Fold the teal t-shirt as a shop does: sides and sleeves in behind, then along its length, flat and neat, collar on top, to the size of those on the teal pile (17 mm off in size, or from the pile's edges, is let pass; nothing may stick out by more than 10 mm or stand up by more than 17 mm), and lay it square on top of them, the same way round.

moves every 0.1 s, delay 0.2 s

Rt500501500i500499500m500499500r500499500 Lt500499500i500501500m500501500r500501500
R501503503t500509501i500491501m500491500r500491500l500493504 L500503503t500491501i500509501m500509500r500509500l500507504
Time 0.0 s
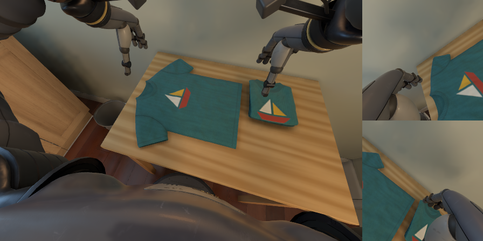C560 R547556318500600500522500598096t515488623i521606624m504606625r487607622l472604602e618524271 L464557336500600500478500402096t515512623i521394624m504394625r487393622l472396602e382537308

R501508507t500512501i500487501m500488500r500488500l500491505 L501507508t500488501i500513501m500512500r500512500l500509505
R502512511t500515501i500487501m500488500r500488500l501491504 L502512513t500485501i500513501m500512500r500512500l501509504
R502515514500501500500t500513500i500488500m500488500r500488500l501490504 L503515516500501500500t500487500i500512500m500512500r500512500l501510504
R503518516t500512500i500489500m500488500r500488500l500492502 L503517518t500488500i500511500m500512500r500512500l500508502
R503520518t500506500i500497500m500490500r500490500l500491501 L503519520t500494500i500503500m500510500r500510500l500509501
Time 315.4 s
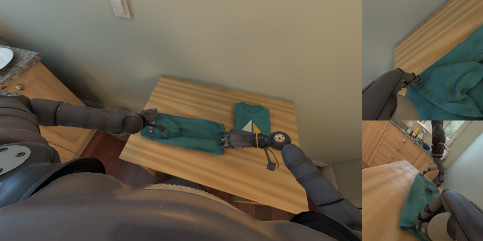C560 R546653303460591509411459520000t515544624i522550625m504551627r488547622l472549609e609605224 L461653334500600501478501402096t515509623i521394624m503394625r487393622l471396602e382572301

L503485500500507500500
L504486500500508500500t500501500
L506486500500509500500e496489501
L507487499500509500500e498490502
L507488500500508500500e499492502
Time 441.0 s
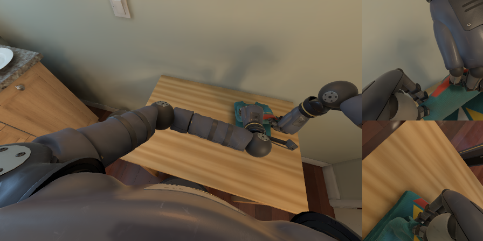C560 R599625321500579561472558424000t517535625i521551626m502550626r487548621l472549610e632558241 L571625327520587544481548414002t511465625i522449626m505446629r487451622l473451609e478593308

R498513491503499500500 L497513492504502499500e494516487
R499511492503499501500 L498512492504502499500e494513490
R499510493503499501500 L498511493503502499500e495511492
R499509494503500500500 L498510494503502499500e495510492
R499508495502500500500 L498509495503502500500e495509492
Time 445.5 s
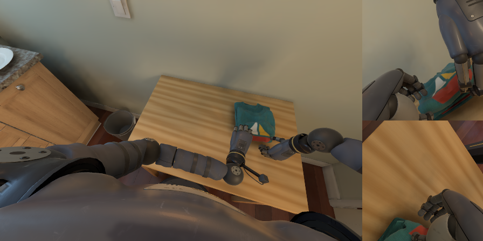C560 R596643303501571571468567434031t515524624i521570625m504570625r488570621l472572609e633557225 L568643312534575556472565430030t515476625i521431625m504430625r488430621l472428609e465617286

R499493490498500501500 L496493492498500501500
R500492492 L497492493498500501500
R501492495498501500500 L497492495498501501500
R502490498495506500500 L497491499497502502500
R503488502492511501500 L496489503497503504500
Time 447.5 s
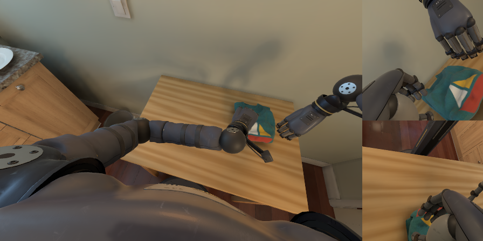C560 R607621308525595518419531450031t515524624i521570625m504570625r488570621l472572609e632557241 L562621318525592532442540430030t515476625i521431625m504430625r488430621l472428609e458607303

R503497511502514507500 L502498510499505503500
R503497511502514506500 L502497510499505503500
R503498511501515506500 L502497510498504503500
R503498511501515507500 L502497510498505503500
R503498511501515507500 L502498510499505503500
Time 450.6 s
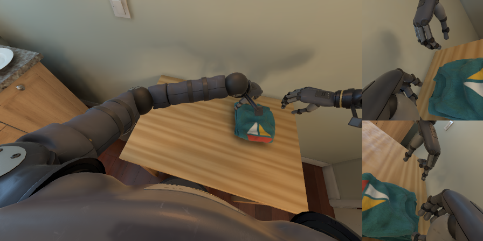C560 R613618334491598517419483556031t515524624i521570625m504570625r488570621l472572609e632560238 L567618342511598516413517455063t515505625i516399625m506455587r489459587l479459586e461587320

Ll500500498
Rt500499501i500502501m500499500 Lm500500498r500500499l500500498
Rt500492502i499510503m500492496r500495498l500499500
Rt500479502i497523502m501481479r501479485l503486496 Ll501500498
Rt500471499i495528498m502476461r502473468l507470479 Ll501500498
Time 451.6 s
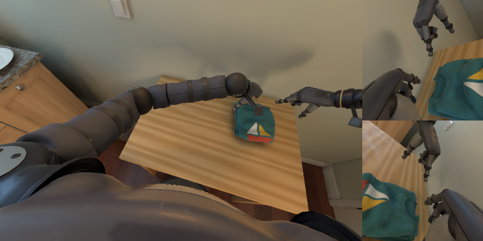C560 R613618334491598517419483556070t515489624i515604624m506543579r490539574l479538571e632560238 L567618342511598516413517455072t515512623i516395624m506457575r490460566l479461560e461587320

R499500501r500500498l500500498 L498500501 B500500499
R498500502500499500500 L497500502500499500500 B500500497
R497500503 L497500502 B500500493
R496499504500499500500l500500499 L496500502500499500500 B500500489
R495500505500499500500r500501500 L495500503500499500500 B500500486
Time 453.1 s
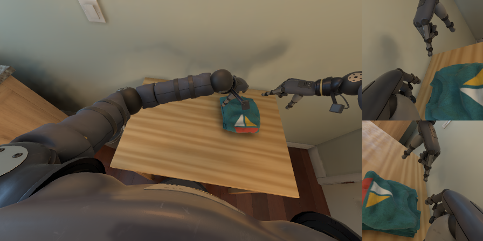C560 R601618345489598516414483547072t515488623i515605624m506543574r490540566l479539560e628564252 L554618349510598517418518446072t515512623i516395624m506457575r490460566l479461560e450589321

R485499512500497500500 L484500507500497501500 B500500487
R486500510500497500500 L487500506500497500500 B500500490
R489500508 L488500505500497500500 B500500493
R491500507501498500500 L491500503500498500500
R492500506501498500500 L492500503
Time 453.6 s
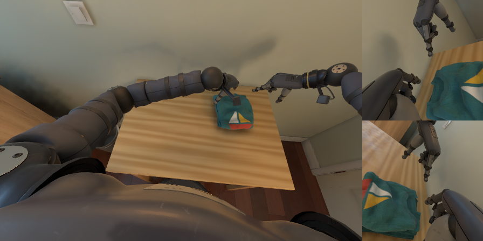C560 R592618352488598515411483542072t515488623i515605624m506543574r490540566l479539560e624565261 L546618353508598517422517440072t515512623i516395624m506457575r490460566l479461560e443588322

R493500505500498500500 L493500502500499500500
R495500503 L496500502
L498500501500499500500
hold
hold
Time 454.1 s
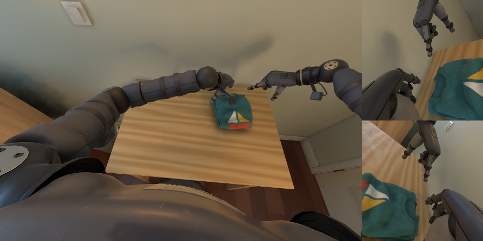C560 R588618355487598515409482539072t515488623i515605624m506543574r490540566l479539560e623565264 L542618355508598518423517438072t515512623i516395624m506457575r490460566l479461560e440589322

hold
R500499500
hold
R500500500t500508502i500497501 L500500500t500492502i499503501
R500502502500500499500t500517502i500489502 L502502502500501501500t500483502i499511502
R499503504i500489501 L505504505499502502500i500512501
R499504505500499498500t500511500i500488500 L506505506499503502500t500490500i500512500
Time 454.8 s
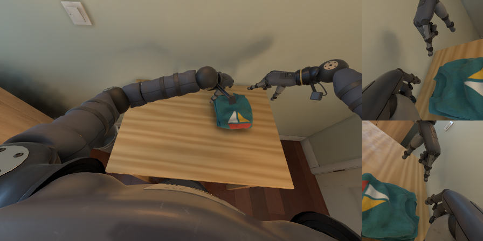C560 R588618355487598515410482539071t515488623i515605624m506543574r490540566l479539560e623565264 L542618355508598518423517438071t515512623i516395624m506457575r490460566l479461560e440589322

R500504505t500509500i500490500 L507505506499503502500t500492499i500510499
R500504505500499498500t500510500i500488500 L506505506500503502500t500490499i500512500
R500503505500499498500t500511500i500488500 L506505506500503502500t500489500i500513500
R499503505500499498500t500509500i500489500 L505506505499503503500t500489500i500513500
R499504504500499498500t500508500i500488500 L505506505499503503500t500490500i500512500
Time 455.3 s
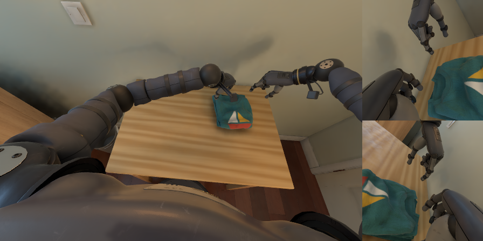C560 R588620357489598514409485538041t515509625i515587626m506543574r490540566l479539560e621566267 L544620357505599516420514441041t515492624i515414625m506457575r490460566l479461560e444587322

R500504504500499498500t500509500i500494500 L505506505499503502500t500491500i500505500
R500504504500499498500t500504500i500494500 L506505505499503502500t500498500i500505500
R499504504500499498500t500504500 L505505505499503502500t500497500
R499504504t501507498i501491498m500500499r500500499l500500499 L504506505500503502500t500497499i500504499
R500503504500500498500t500502500i500499500m500501500r499500500l501500500 L504506505500503502500t501485496i502514496m500500497r500499498l500500498
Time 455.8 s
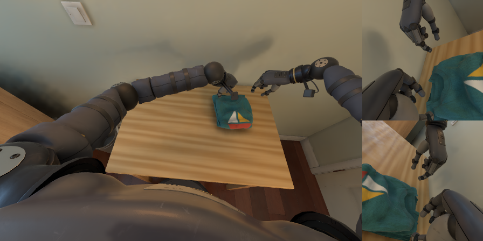C560 R588622360493599514407488536018t515524625i515570626m506543574r490540566l479539560e619566270 L547624361501599514416509446017t515476624i515430625m506457574r490460566l479461560e448585323

R499503504500499498500 L505506504499503502500t500497499i500503499m500499500r500499500l501500500
R499503504500499498500t500498500m500500501r500500501 L504506504499502502500t501491498i501509498m500500498r500499498l500500498
R500504504500499498500 L504506504499502503500t500507502i499492502m500500502r500500501l500500501
R500503503500499498500 L504506504499503503500i499493502m500500501
R499503503500499498500 L503506504499503502500
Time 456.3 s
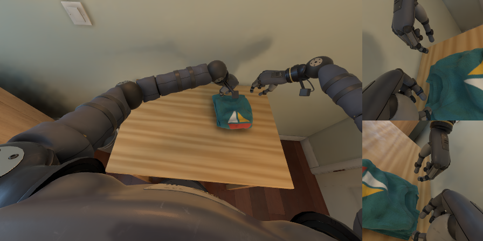C560 R588624362496599514407491535014t515526625i515567626m506544574r490540566l479539560e617567273 L550627363498599513413504450004t515467622i516440623m506456573r490459565l479461559e452584324

R500503503 L503506504500503502500
R500503503500500498500 L503506504500503502500
R499504503500499498500 L502507503499503502500
R499504503500499498500 L502507503499503502500
R499503503500499498500 L502506503499503503500
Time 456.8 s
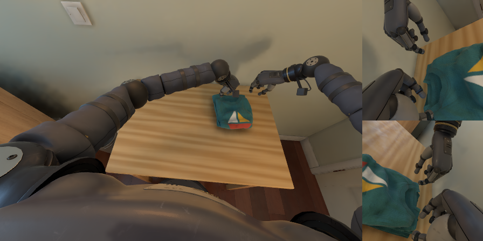C560 R588626364499599514406495534014t515526624i515568626m506543575r490540566l479539560e615567275 L552630365494599512411500455014t515474624i515433625m506456574r490460566l478461560e457583323

R500503503500499498500 L502506503499503503500
R500503502500499498500 L502506503500503502500
R499503502 L501507503500503502500
R499503502500500498500 L500507503499502502500
R499503502499500498500 L500507503499502502500
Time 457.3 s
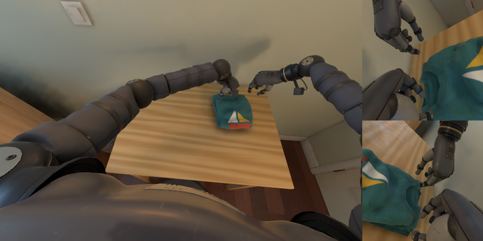C560 R588628365502599514405498532014t515526624i515568626m506543575r490540566l479539560e613567277 L552634367490599510409495460014t515474624i515433625m506456574r490460566l478461560e461582323

R499503502 L500506502
R500503502500500499500 L500507502
R500504502500500498500 L500508502
R499503502 L500507502
R498503502499500499500 L500507501e501498500
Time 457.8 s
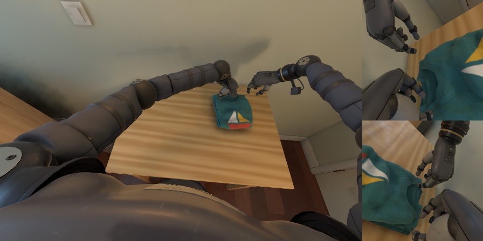C560 R588630367505599513405501531014t515526624i515568626m506543575r490540566l479539560e612568279 L553638368487599510407492463014t515474624i515433625m506456574r490460566l478461560e464582322

R499503501 L500507501e501497501
R499503501500499498500 L500507502e501497501
R499503501 L500508502e502497501
R499503501500500499500 L500508501e502498501
R499503501499501499500 L500508501e502499499
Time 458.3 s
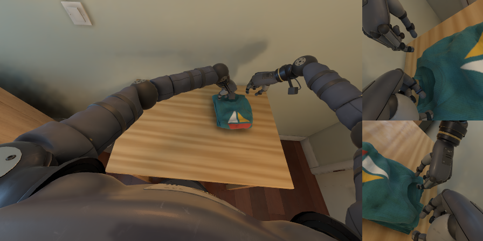C560 R587632367508599512405504531014t515526624i515568626m506543575r490540566l479539560e610568281 L553642369487599510407492463014t515474624i515433625m506456574r490460566l478461560e465581322

Le501499499
hold
L499500500
hold
hold
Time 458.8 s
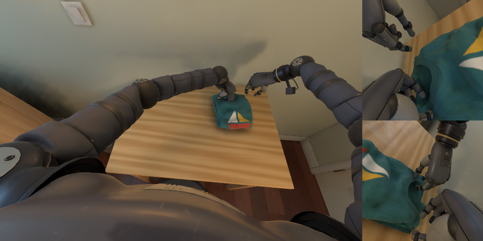C560 R587633368509599511405505531014t515526624i515568626m506543575r490540566l479539560e609568282 L553645370487599510407492463014t515474624i515433625m506456574r490460566l478461560e466581322

L500501500
L500502500e501496502
L500503500e501495502
Le501496502
L500502500
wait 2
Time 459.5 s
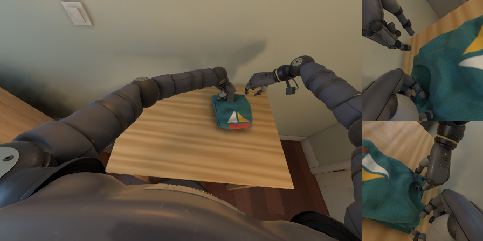C560 R587633368509599511405505531014t515526624i515568626m506543575r490540566l479539560e609568282 L553646370487599510407492463014t515474624i515433625m506456574r490460566l478461560e466579323

Li499499500
Lt500496500i500503500
L499501499t500495500i500504500
L498501499i500505500
L497501499t499496500i500505500
L497500499499500501500i500505500
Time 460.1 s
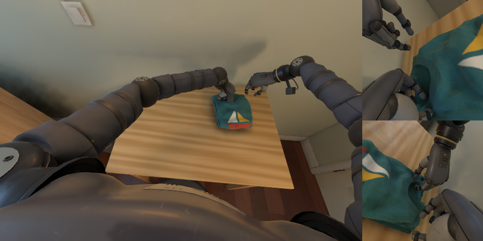C560 R587633368509599511405505531014t515526624i515568626m506543575r490540566l479539560e609568281 L553646370487599510407492463009t515470624i515436625m506456574r490460566l478461560e466579323

L497500499499500502500t500496500i501505500
L498500499499500503500t500496500i501506500
L498500499499500503500t500496500i501506500
L498500499499500503500t500496500i501506500
L497500499499500503500t500496500i501506499
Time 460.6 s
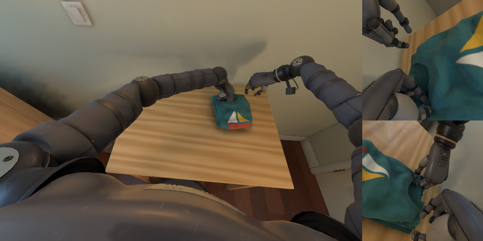C560 R587633368509599511405505531014t515526624i515568626m506543575r490540566l479539560e609568282 L551647369484598508408488463000t515465624i516443626m506456574r490460566l478461560e466579323

L498500499499500503500t500496500i501507498
Lt500495500
Lt500494500
Lt500493500i500501500
Lt502482493i503516493m500500499r500500499l501500499
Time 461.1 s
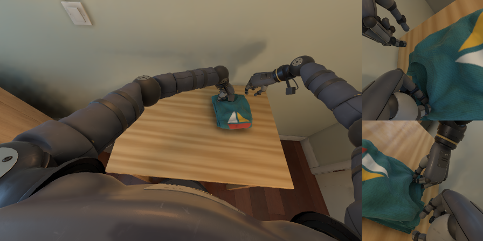C560 R587633368509599511405505531014t515526624i515568626m506543575r490540566l479539560e609568282 L550647369480598507408484463000t515462625i517448626m506456574r490460566l478461560e468578323

Lt504468483i506533483m500500497r500500497l501500497
Lt506457474i507543472
Li505541472m500500497r500500497l501500497
Lm500500497r500500497
Li509541473m500500497l501499498
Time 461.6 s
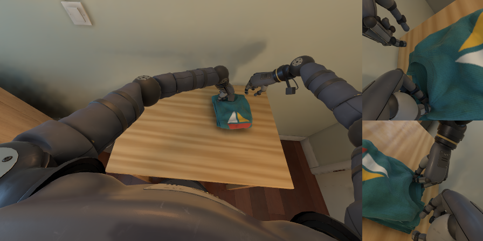C560 R587633368509599511405505531014t515526624i515568626m506543575r490540566l479539560e609568281 L550647369480598507408484463000t515461625i517448626m506456571r490460563l479461557e468578323

Lm500500497r500500497l500500498
Lm500500497l500500498
Lt507457475m500500497r500499497l500500498
Lm500500497l500499498
Lr500499498
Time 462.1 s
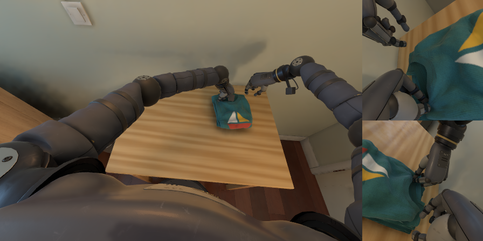C560 R587633368509599511405505531014t515526624i515568626m506543575r490540566l479539560e609568282 L550647369480598507408484463000t514461625i517448626m506456566r490460559l479461554e468578323

Lm500499498r500499498l500499499
Ll500499499
Lr500499499l500499499
Lr499499499
hold
hold
Lr500499500
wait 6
L499499500501500497500
L499497500503500494500
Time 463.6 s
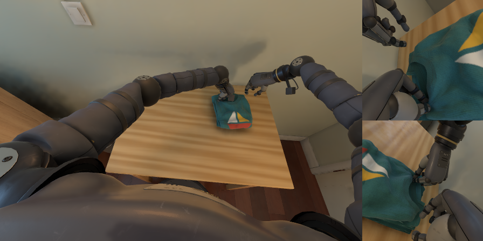C560 R587633368509599511405505531014t515526624i515568626m506543575r490540566l479539560e609568282 L550647369480598507408484463000t514461625i517448626m506455563r490457556l478459551e468578323

L498496500504500491500
L498496500504500489500
L498496500504500488500
L498495500505500487500
L498496499505500488500
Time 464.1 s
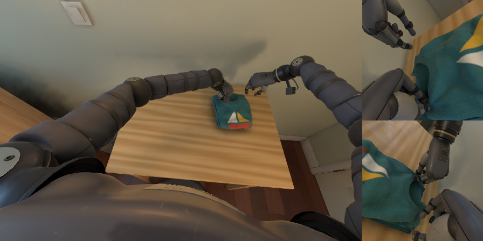C560 R587633368509599511405505531014t515526624i515568626m506543575r490540566l479539560e609568281 L550645369492599512407497463000t514460625i517448626m506455563r490457556l478459551e460581324

L498496499504500489500
L499497500504500490500e485507498
L499498501503500492500
hold
hold
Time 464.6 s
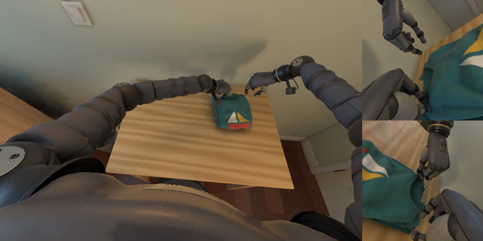C560 R587633368509599511405505531014t515526624i515568626m506543575r490540566l479539560e609568282 L550643369514597521409521464000t514460625i517448626m506455563r490457556l478459551e448586323

L500499500500500499500
hold
hold
R495501501500499499500
R491503502
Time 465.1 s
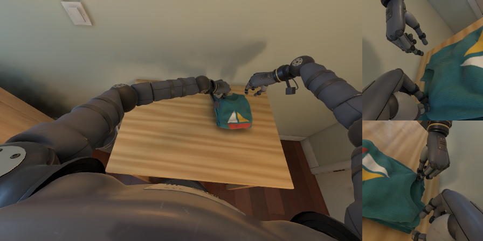C560 R587633368509599511405505531014t515526624i515568626m506543575r490540566l479539560e609568282 L550643369517596521410524464000t514460625i517448626m506455563r490457556l478459551e447587323

R487504503
R486505504500499499500
R484506504
R484507504500499499500
R486508503499499499500e492500507
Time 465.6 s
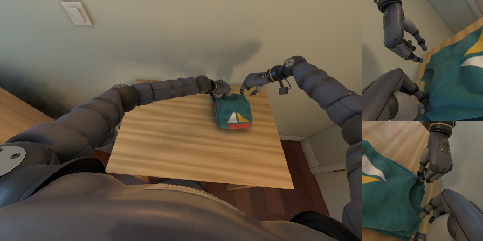C560 R581635370510599511405507530014t515526624i515568626m506543575r490540566l479539560e607569283 L550643369517596521410524464000t514460625i517448626m506455563r490457556l478459551e447587323

R488508503499499499500
R492507503500499499500
R494508502500499499500
R497509501
R498509501
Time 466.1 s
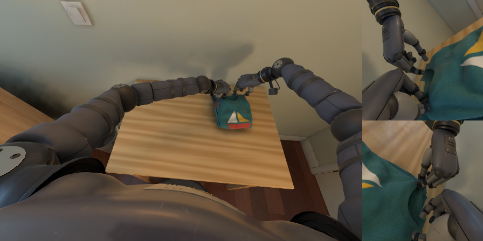C560 R575639371512599511404509528014t515526624i515568626m506543575r490540566l479539560e603570287 L550643369517596521410524464000t514460625i517448626m506455563r490457556l478459551e447587323

R498508501
R499508500
R499507500
R500506500
R500506500
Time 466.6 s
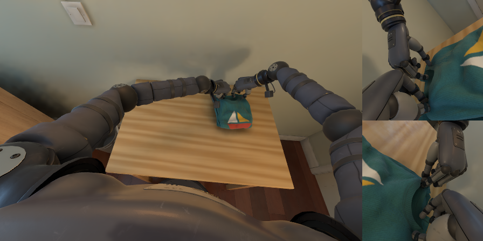C560 R574644372512599511404509528014t515526624i515568626m506543575r490540566l479539560e600572288 L550642369517596521410524464000t514460625i517448626m506455563r490457556l478459551e447587323

R500505500
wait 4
Ri500500499
hold
hold
hold
Rt500508499i500494499m500500498r500500498l500500499
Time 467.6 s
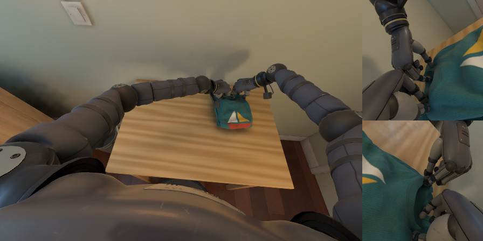C560 R574646372512599511404509528014t515526624i515567625m506543575r490540566l479539560e599574288 L550643369517596521410524464000t514460625i517448626m506455563r490457556l478459551e447587323

Rt501516496i502486496m500500497r500500497l500500497
Rt502521493i503480494m500500497r500500497
Rt501512496i502489497m500500497r500500497l501500497
Rt500501501i500500501m500500497r500500497
Rt499497502i499503502m500500497r500500497l501501497
Rt500496502i499503502m500500497r500500497
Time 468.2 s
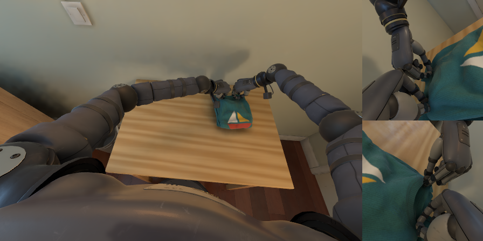C560 R574646372512599511404509528000t516542620i517553621m506544570r490540562l479539556e599574288 L550643369517596521410524464000t514460625i517448626m506455563r490457556l478459551e447587323

Ri499503502m500500497l500501498
Rt500497501r499501499
Rt499498501i499502501m500501500r499501500l500501501
Rt500498501m500500502r500501502l500500502
Rt500498501i500502500m500500503l500500502
Ri500501500m500499503r500500503l500499502
Rm500500503l500499502
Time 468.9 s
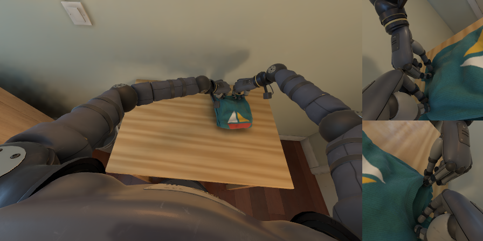C560 R574646372512599511404509528000t515537623i516558625m507544567r490541560l479540554e599574288 L550643369517596521410524464000t514460625i517448626m506455563r490457556l478459551e447587323

hold
Ri500501500m500500502r500500501l501500501
Rr500500501l501500501
hold
Rr500500501l500500501
hold
Rm500500501
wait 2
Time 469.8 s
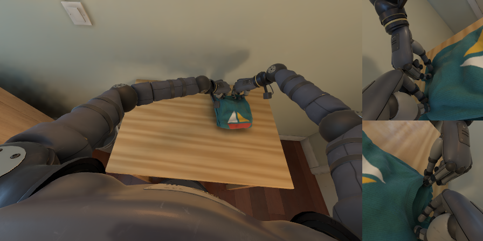C560 R574646372512599511404509528001t515536624i516559625m507543573r490541564l479539558e599574288 L550643369517596521410524464000t514460625i517448626m506455563r490457556l478459551e447587323

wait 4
Rt500499501
hold
Rt500499500
hold
hold
Rt501509498i501492498
R501500499501500501500t502522492i503479492m500500497r500500498l500500498
R502500499500500500500t504533483i506469483r500500497
R503501499t504532482i506471482m500500497l501501498
R503500499500500498500t505531482m500500497r500500497l501501498
R503500499499500498500i506471482m500500497l501501498 L500500500
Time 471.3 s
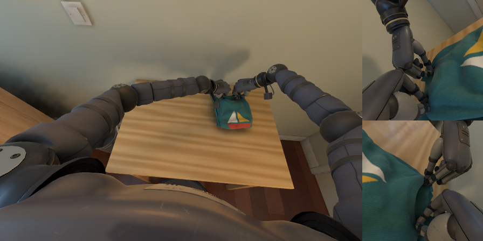C560 R575646372512599511404509528000t515543622i517552623m507543570r490541562l478539556e599574288 L550643369517596521410524464000t514460625i517448626m506455563r490457556l478459551e447587323

R503500499499500497500t506531482i506470481m500500497r500500497l500500498
R502500499499500496500m500500497l500500498
Ri506469480m500500497r500501497l500500498
R501499500499500498500t506531481l500501498
R501500500m500501498
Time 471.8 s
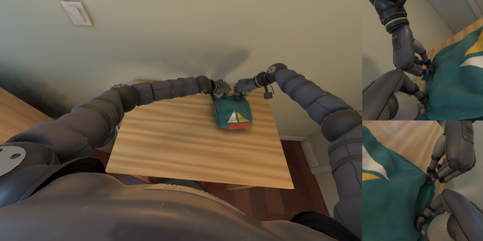C560 R576646371517598510405514528000t514544622i517552623m507544566r490541558l479540553e600573288 L550643369517596521410524464000t514460625i517448626m506455563r490457556l478459551e447587323

R500500500500500499500r499501499l500501499
hold
Rr500501499
hold
hold
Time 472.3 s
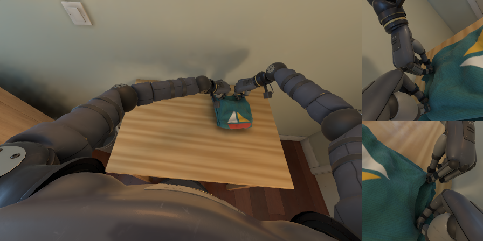C560 R577646371519598509405516528000t513545621i517551623m507545563r490543556l478542551e599573289 L550643369517596521410524464000t514460625i517448626m506455563r490457556l478459551e447587323

R501499500501500503500
R502498500502500506500
R502497500502500508500
R502495500503500510500
R503495500504500512500
R503496500503500512500
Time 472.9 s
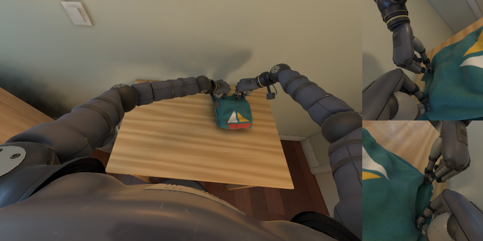C560 R577645371510599512404506528000t513545621i518551623m507545563r490543556l478542551e600574287 L550643369517596521410524464000t514460625i517448626m506455563r490457556l478459551e447587323

R502496500503500511500
R501496500503500511500
R502496500503500509500i506469480
R501497500502500507500t502497503i498504502m499499511r500497510l501497509
R500499500501500504500t502498503i499502502
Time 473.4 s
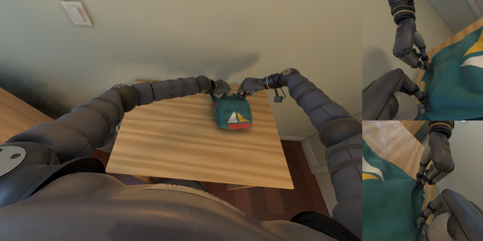C560 R577642371489598518405484528000t513545621i518551623m507545563r490543556l478542551e601578285 L550643369517596521410524464000t514460625i517448626m506455563r490457556l478459551e447587323

R500500500t502500502
Ri500497501
Rt502505499i501494499
Rt503521491i504480491m500500498r500501498l500501498
Rt503521492m500500497r500500497l501500497
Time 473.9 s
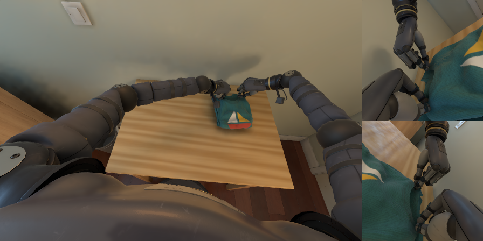C560 R577642371484597519406479527000t514542625i516554626m506544574r490540566l479539560e600579285 L550643369517596521410524464000t514460625i517448626m506455563r490457556l478459551e447587323

Rt502511496i502491496m500500497r500500497l501501497
R499499500500500499500t502506497i501495498 L500500500500500499500
R498498499499500497500t501498499i500502500m501500500r500500501l500500501 L499500500501500498500
R497497499498500494500t501487500i499511500m500500503r500500502 L499500500501500496500
R496496499498500493500t501482500i499515500l500500502 L499500499501500495500
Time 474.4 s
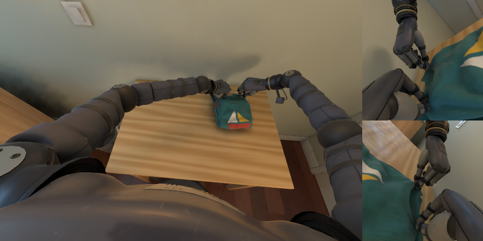C560 R577642371485597519406480527000t514543624i517553625m506544571r490540562l479540557e600579284 L550643369518596522410525464000t514460625i517448626m506455563r490457556l478459551e447587323

R496496499498499491500r500500502l500500502 L498500499502500494500
R496497499497499490500t500493500m500500501 L498500500502501493500
R495497499497500489500i499502500 L499500500502501492500
R495497499497500488500 L499501499503500491500
R495498499497499487500 L498500499503500491500
